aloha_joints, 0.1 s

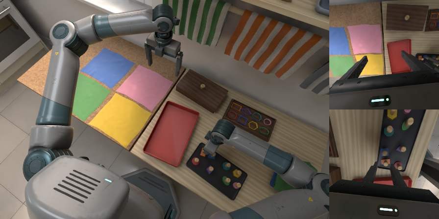R joints 85 51 -97 132 -99 84 1, 450 -224 857, -1 0 -100, -99 17 1, 46. L joints 107 26 -89 89 105 -98 64, 633 118 1095, 0 0 -100, 0 -100 0, 128. Torso joints 671. Base. Camera 151 -128 1779, 39 19 -90, 44 -90 -1
[1.861, 0.461, -1.561, 1.549, 1.826, -1.714, 1.109, 1.00, 1.485, 0.882, -1.688, 2.296, -1.732, 1.470, 0.025, 0.36, 0.671, 0.000, 0.000, 0.000]

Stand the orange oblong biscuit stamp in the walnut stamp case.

[1.861, 0.461, -1.560, 1.549, 1.827, -1.714, 1.109, 1.00, 1.473, 0.868, -1.683, 2.297, -1.740, 1.472, 0.110, 0.36, 0.671, 0.000, 0.000, 0.000]
